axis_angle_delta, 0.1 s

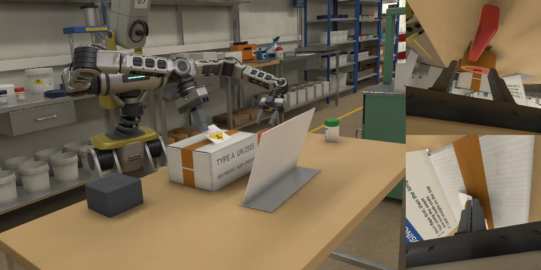R 512 35 170, 39 11 -91, -88 -25 -41, 0. L 329 475 84, 22 -73 -64, 96 29 0, 56. Base. Camera 1532 -648 455, -81 54 -24, 57 82 -7

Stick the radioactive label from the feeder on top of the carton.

right position: -0.4 -0.1 -1.1; rotation: -0.26 0.97 0.00 9.3; gripper: 0.0
left position: 0.0 0.0 0.0
base: 0.0 0.0 0.0
